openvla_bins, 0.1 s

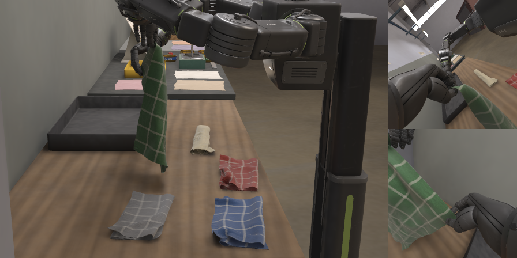R -153 -172 1629, 1 98 -17, -92 -5 -38, 0, tips 14 36 103, 18 47 105, 3 39 104, -10 38 102, -23 40 92. L -111 -222 1429, 3 81 59, -12 59 -80, 0, tips 13 -39 101, 18 -47 105, 3 -47 104, -11 -43 102, -24 -45 92. Base. Camera 570, 1 -96 -27

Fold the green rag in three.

131 123 128 134 132 134 0 128 128 128 128 128 128 128 128 128 128 128 128 128 128 128 128 131 126 125 126 128 0 128 128 128 128 128 128 128 128 128 128 128 128 128 128 128 128 128 128
